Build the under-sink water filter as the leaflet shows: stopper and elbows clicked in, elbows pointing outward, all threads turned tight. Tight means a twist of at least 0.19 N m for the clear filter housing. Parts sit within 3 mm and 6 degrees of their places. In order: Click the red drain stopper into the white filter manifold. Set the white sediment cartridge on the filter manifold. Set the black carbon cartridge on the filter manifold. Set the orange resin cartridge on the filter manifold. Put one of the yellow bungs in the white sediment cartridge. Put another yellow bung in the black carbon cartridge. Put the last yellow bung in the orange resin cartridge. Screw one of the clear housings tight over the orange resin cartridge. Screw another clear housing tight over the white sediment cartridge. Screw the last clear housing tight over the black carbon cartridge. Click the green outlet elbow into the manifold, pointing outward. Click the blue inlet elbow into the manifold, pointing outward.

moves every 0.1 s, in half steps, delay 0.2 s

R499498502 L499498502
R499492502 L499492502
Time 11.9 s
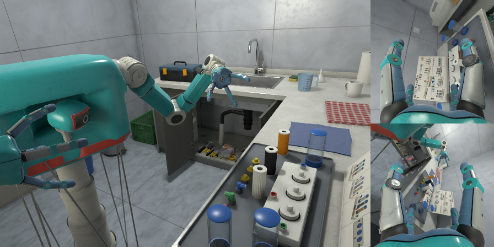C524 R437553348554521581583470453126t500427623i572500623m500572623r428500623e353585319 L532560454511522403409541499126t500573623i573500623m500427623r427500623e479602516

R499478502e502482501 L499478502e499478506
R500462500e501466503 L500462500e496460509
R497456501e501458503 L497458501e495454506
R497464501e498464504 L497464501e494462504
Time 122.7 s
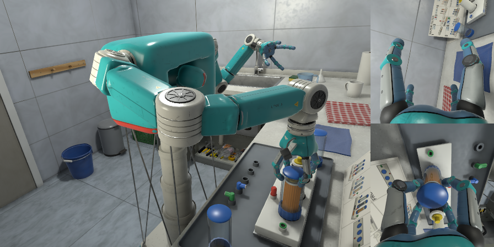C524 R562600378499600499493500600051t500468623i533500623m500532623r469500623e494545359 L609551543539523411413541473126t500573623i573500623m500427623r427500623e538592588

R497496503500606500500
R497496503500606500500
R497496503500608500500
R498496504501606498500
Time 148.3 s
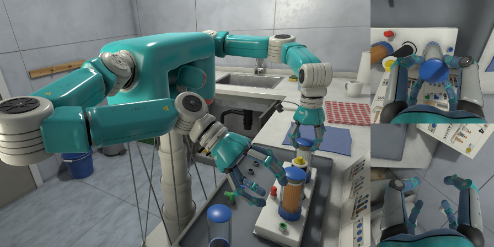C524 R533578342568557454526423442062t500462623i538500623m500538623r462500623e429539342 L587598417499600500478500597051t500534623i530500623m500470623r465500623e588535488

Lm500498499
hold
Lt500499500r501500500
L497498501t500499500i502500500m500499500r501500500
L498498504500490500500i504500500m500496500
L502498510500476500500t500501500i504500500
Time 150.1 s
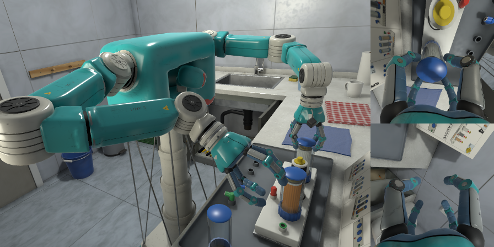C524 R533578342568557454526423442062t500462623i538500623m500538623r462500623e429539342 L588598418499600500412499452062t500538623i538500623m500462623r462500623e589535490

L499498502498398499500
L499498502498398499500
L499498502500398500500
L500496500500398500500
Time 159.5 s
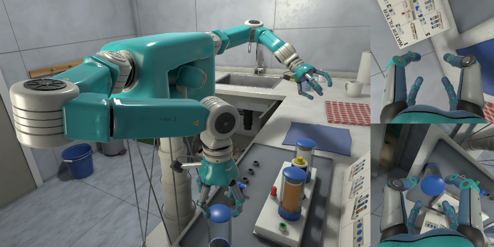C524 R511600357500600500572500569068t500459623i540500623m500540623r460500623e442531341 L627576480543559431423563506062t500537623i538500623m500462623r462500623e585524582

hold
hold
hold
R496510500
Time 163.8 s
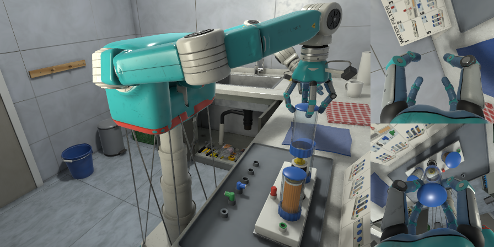C524 R575562397500600501404500528051t500468623i531500623m500532623r467500623e508519373 L627576481544558431423564504062t500537623i538500623m500462623r462500623e584524584

hold
R499496502
hold
Rm499479493
hold
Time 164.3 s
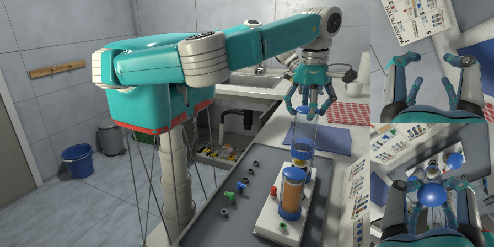C524 R575563397501600501404500527051t500468623i531500623m500532623r467500623e507520372 L627576481544558431423564505062t500537623i538500623m500462623r462500623e584524584

hold
R497512503
R496532505
R497554503
R497568501
R499576502
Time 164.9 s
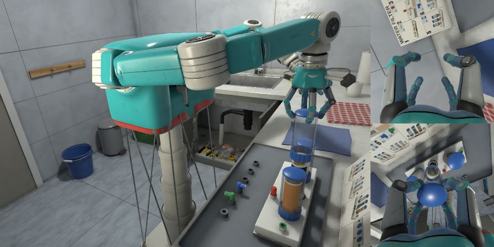C524 R575567397501600501404500527051t500468623i531500623m500532623r467500623e507522372 L627576481544558431423564505062t500537623i538500623m500462623r462500623e584524584

R499574502
R497568501m499479493
R497556501m499479493e498524499
R499538502m499479493
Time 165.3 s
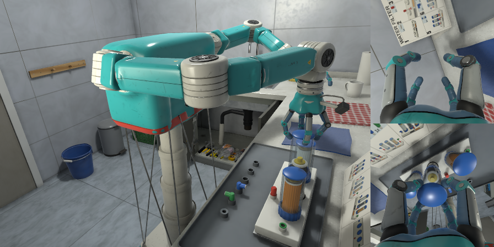C524 R575582397500600501404500527051t500468623i531500623m500532623r467500623e507532371 L627576481543558431423563505062t500537623i538500623m500462623r462500623e584524584

R500518500m499479493
Rm499479493
R497500501m499479493
Rm498479493
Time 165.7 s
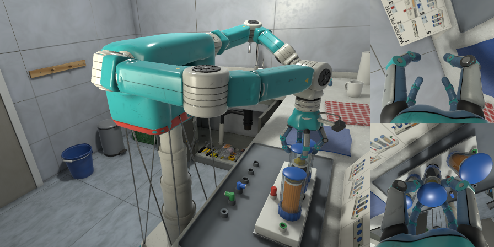C524 R575594397500600501404500527051t500468623i531500623m500532623r467500623e507536371 L627576481543558431423563505062t500537623i538500623m500462623r462500623e584524584

Rm498479493
Rm498479493
Rm498479493
Rm498479493
Rm498479493
Rm498479493
Rm498479493
Rm498479493
R498500499m498479493
R498504499m498479493
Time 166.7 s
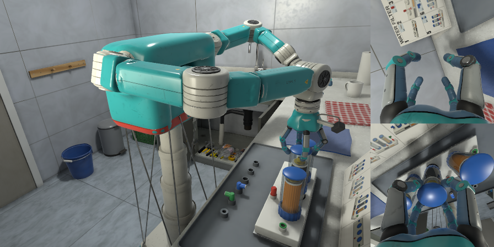C524 R574594397501600501404500527051t500468623i531500623m500532623r467500623e507536371 L627576481544558431423564505062t500537623i538500623m500462623r462500623e584524584

R498506499m498479493
R499508502m498479493
R499508502m498479493
R497506501500504500500m498479493
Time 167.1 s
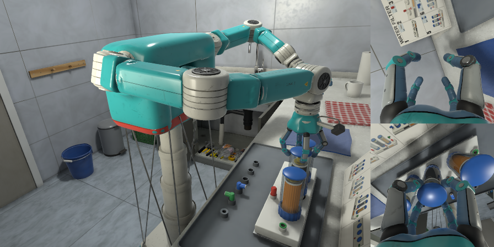C524 R574596397501600501404500527051t500468623i531500623m500532623r467500623e507537371 L627576481543558431423564505062t500537623i538500623m500462623r462500623e584524584

R497502501500522500500m498479493
R497500501500546500500m498480493
R497500501500574500500m498480493
R497500503502594501500m498480493
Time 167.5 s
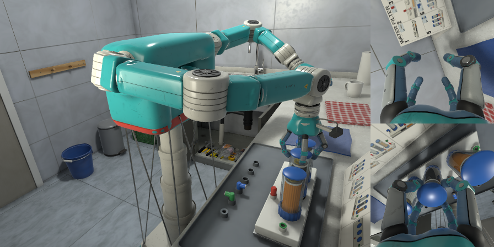C524 R575597397501600501408501538051t500468623i531500623m500532623r467500623e507538371 L627576481544558431423564505062t500537623i538500623m500462623r462500623e584524584

R497500503502604501500m498480493
R497500503502604501500m498480493e498500499
R497500503502604501500m498480493
R497500503502604501500m498480494
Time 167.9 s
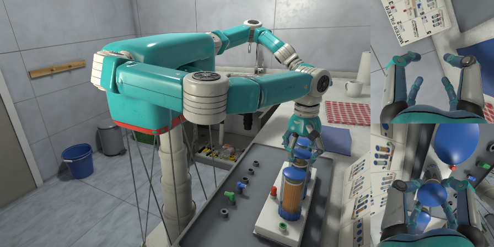C524 R574597397501600500455500589051t500468623i531500623m500532623r467500623e507539371 L627576481543558431423564505062t500537623i538500623m500462623r462500623e584524584

R497500503502604501500m498480494
R498500504502604501500m498480493
R498500504502604501500m498479493
R498500504502604501500m498479493e501504503
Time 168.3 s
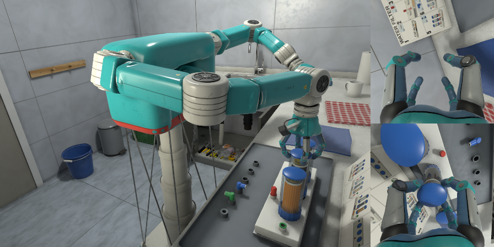C524 R574597397501600500532500595051t500468623i531500623m500532623r467500623e507540371 L627577481543558431423564505062t500537623i538500623m500462623r462500623e584524584

R498500504502604501500m498479493
R498500504502604501500m498479493
R499500502503604499500m498479493
R501500503503604499500m497479493e500504500
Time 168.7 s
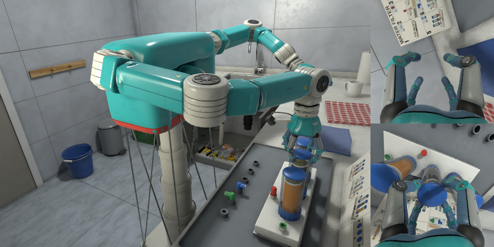C524 R574597397500600500590500543051t500469623i531500623m500532623r467500623e507541372 L627576481544558431423564505062t500537623i538500623m500462623r462500623e584524584

R501500503502604501500m497479493
R501500503502604501500m497479493
R499500502503604499500m497479493
R500500500503604499500m497479493
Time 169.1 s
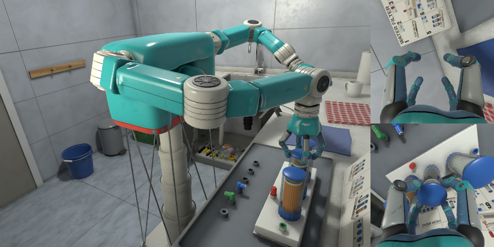C524 R575597397500600500594500466051t500468623i531500623m500532623r467500623e507542372 L627576481544558431423564505062t500537623i538500623m500462623r462500623e584524584

R500500500503602499500m497479493e498506499
R500500500503604499500m497479493
R500500500502604501500m497479493
R500500500502604501500m497479493
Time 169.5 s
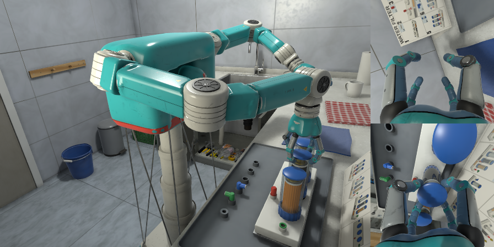C524 R575597397500600500542500409051t500468623i531500623m500532623r468500623e507544372 L627576481544558431423564505062t500537623i538500623m500462623r462500623e584524584

R500500500501606498500m497479493e498508499
R500500500501600498500m497479493
R498500499500582500500m497479493
R498500499500562500500m497479493
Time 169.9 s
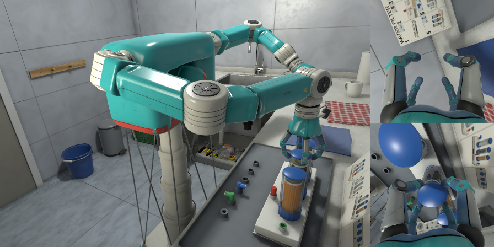C524 R575598397500600500473500404051t500468623i531500623m500532623r468500623e507546373 L627576481544558431423564505062t500537623i538500623m500462623r462500623e584524584

R500500500501534498500m497479493
Rm497479493
Rm497479493
R500500500500500500500m497479493
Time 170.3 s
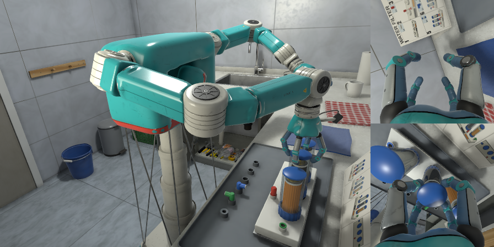C524 R575598397500600500432501427051t500468623i531500623m500532623r468500623e507547373 L627576481544558431423564505062t500537623i538500623m500462623r462500623e584524584

Rm497479493
Rm497479493
R500496500500500500500m497479493
Rm497479493
Rm497479493
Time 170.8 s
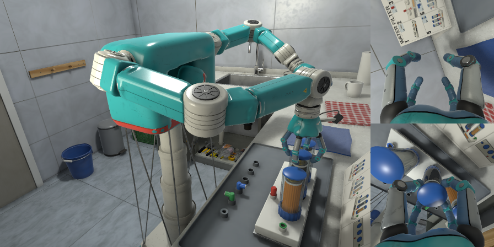C524 R575598397500600501432500427051t500468623i531500623m500532623r468500623e507547373 L627576481544558431423564505062t500537623i538500623m500462623r462500623e584524584

Rm497479493r521501492
R499498502t500512497i483501495m497482495r518501494
Rt500505498i493500498m499492498r508500498
Rt500499500i501500500m500501500r499500500
Rt500498500i502500500m500502500r498500500
Rt500497500i503500500m500503500r497500500
Rt500496500i503500500m500503500r497500500
R498498499t500497500
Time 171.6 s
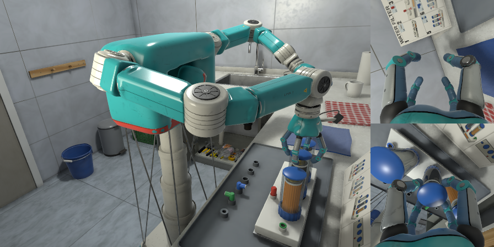C524 R575598397500600501432500427053t500467623i533500623m500534623r466500623e507547373 L627576481544558431423564505062t500537623i538500623m500462623r462500623e584524584

Ri502500500m500502500
Rt500499500i502500500r499500500
R497498501500486500500
R497500501499468497500
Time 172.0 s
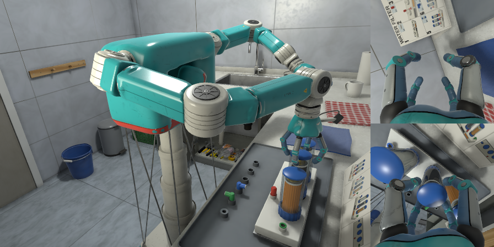C524 R575598397500600501432500427060t500463623i536500623m500537623r463500623e507547373 L627576481543558431423564505062t500537623i538500623m500462623r462500623e584524584

R497500501499440497500
R497498501498410499500
R499496502498396499500
R499496502498392499500
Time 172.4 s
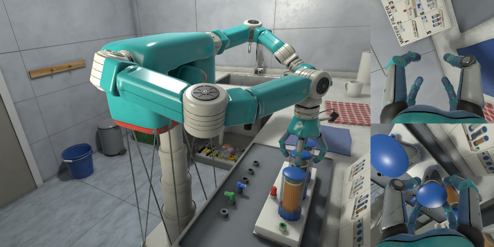C524 R575598397501600501453501412061t500463623i537500623m500538623r463500623e506547373 L627576481543558431423564505062t500537623i538500623m500462623r462500623e584524584

R499498502498392499500e504488500
R499498502498390499500
R498496499498390499500
R497498501498392499500
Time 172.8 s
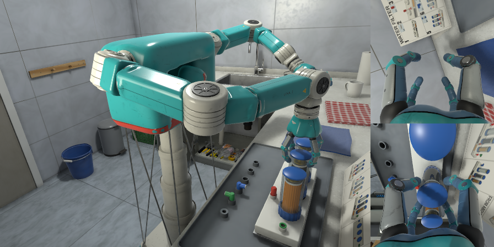C524 R575598397501600500531500405061t500463623i537500623m500538623r463500623e507545372 L627576481544558431423564505062t500537623i538500623m500462623r462500623e584524584

R499496502498392499500
R499496502498392499500e503486499
R500498500498392499500
R498498499498392499500
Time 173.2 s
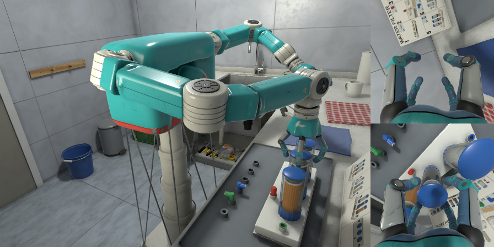C524 R575598397501600500591499459061t500463623i537500623m500538623r463500623e507544372 L627576481544558431423564505062t500537623i538500623m500462623r462500623e584524584

R497498501497392501500
R497496501498390499500
R499496502498390499500
R499498502498392499500
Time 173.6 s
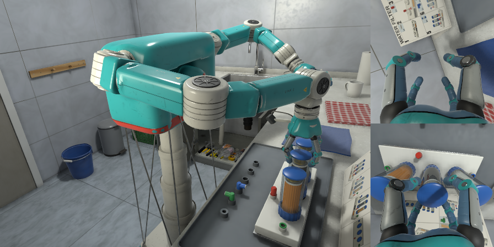C524 R575598397501600500592499540061t500463623i537500623m500538623r463500623e507542372 L627576481544558431423564505062t500537623i538500623m500462623r462500623e584524584

R499498502498392499500e504492502
R497496501498390499500
R498496499498390499500
R497498501498392499500
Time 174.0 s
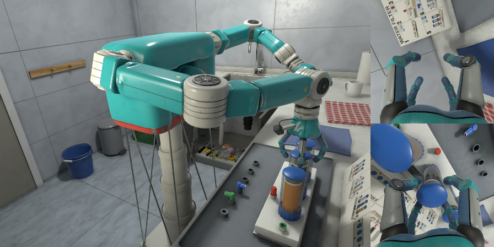C524 R575598397501600501533499595061t500463623i537500623m500538623r463500623e507541372 L627576481543558431423564505062t500537623i538500623m500462623r462500623e584524584

R499498502498392499500
R499496502498390499500e504492502
R499496502498390499500
R498498499498394499500
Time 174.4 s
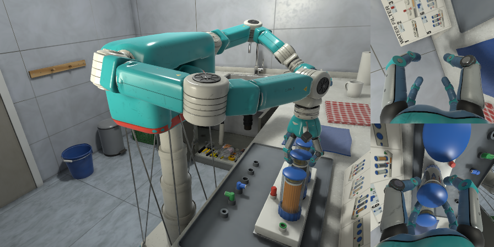C524 R575598397501600500452500588061t500463623i537500623m500538623r463500623e507540372 L627576481543558431423564505062t500537623i538500623m500462623r462500623e584524584

R498498499498410499500
R497498501498432499500
R499496502500462500500
R499496502500486500500
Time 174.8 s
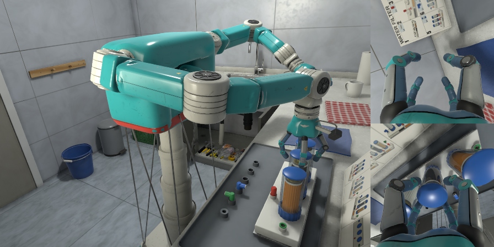C524 R575598397501600500404500529061t500463623i537500623m500538623r463500623e507539372 L627576481543558431423564505062t500537623i538500623m500462623r462500623e584524584

hold
Rt500502500i498500500m500497500r502500500
Rt500504500i495500500m500495500r505500500
Rt500504500m500495500
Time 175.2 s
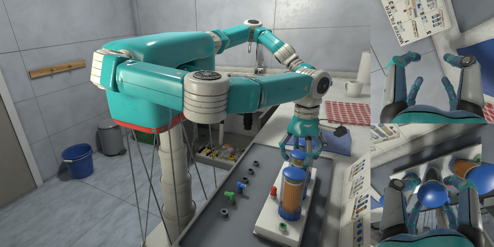C524 R575598397500600500401500512061t500463623i537500623m500538623r463500623e507539372 L627576481543558431423564505062t500537623i538500623m500462623r462500623e584524584

Rt500504500i495500500m500495500r505500500
Rt500504500i501500500m500499500r505500500
Rt500502500i496500499m500496499r504500499
Rt500507498i488500497m500488497r511500497
Rt500512496i480500493m500480493r518500493
R498498499500502500500t500514495i479500492m500478492r520500492
R497498501500518500500i480500493r520500493
R497498501500542500500m500480493e501494498
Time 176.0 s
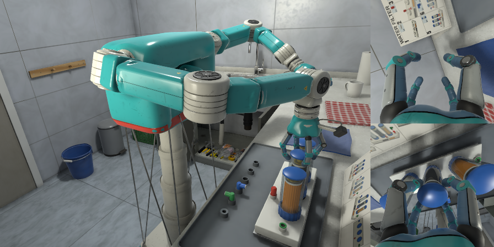C524 R575598397501600500401500512052t500468623i533500623m500533623r468500623e507539372 L627576481543558431423564505062t500537623i538500623m500462623r462500623e584524584

R498498499502570501500
R497496501502594501500
R497498501502606501500
R497498501502608501500
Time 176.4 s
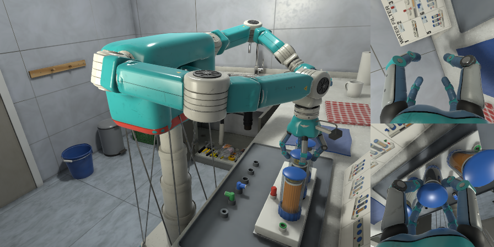C524 R575598397501600501409500542051t500468623i532500622m500532623r468500623e507539371 L627577481543558431423563504062t500537623i538500623m500462623r462500623e584524584

R497498501502608501500
R499498502502606501500e499502502
R499498502502608501500
R499498502502608501500
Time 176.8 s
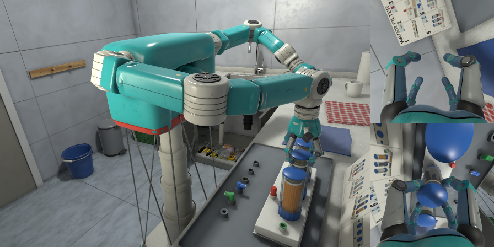C524 R575598397501600500468500595051t500468623i532500622m500532623r468500623e507540372 L627576481544558431423564505062t500537623i538500623m500462623r462500623e584524584

R499498502502608501500
R499498502502608501500e498504499
R499498502503610499500
R499498502503608499500
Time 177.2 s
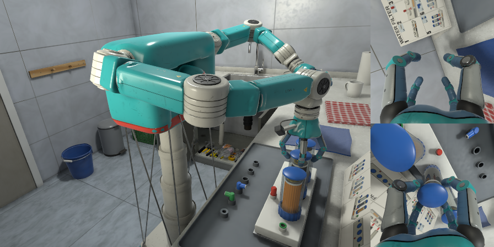C524 R575599397500600500548500588051t500468622i532500622m500532623r468500623e507541372 L627577481543558431423564505062t500537623i538500623m500462623r462500623e584524584

R499498502502608501500
R499498502502608501500e498500499
R499498502503608499500
R499498502501608498500
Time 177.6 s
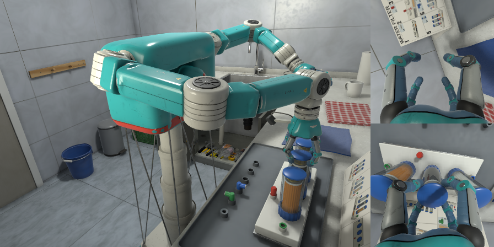C524 R575599397500600500597500524051t500468622i532500622m500532623r468500623e507543372 L627576481544558431423564505062t500537623i538500623m500462623r462500623e584524584

R499498502502608501500
R500498500502608501500
R500498500501608498500
R500498500501608498500e498506499
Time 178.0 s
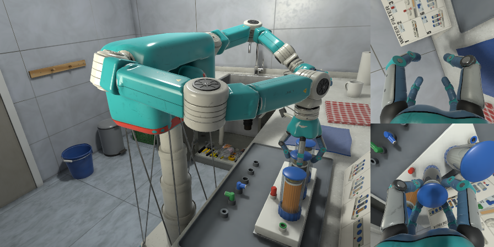C524 R574599397500600500584500445051t500468622i532500623m500532623r468500623e507544372 L627576481544558431423564505062t500537623i538500623m500462623r462500623e584524584

R500498500503608499500
R500498500502608501500
R500498500500608500500
R500498500500606500500e497508501
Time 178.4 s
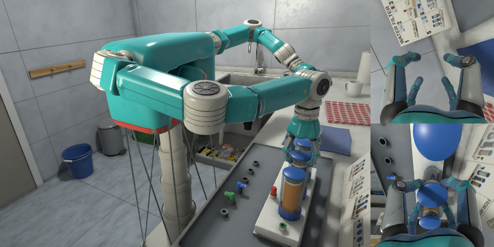C524 R575599397500600501527501404051t500468622i532500623m500532623r468500623e507546373 L627576481544558431423564505062t500537623i538500623m500462623r462500623e584524584

R500498500501590498500
R500498500501568498500
R500496500500538500500
R500496500500514500500
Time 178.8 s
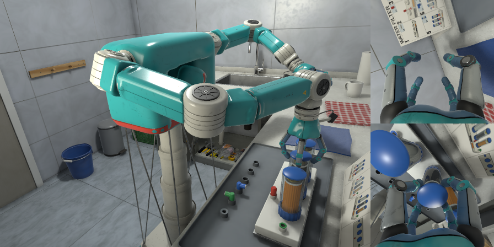C524 R575599397500600501449501414051t500468622i532500622m500532623r468500623e507548373 L627576481544558431423564505062t500537623i538500623m500462623r462500623e584524584

hold
hold
Rt500508498i488500497m500487497r512500497
Rt500501500i498500500m500498500r502500500
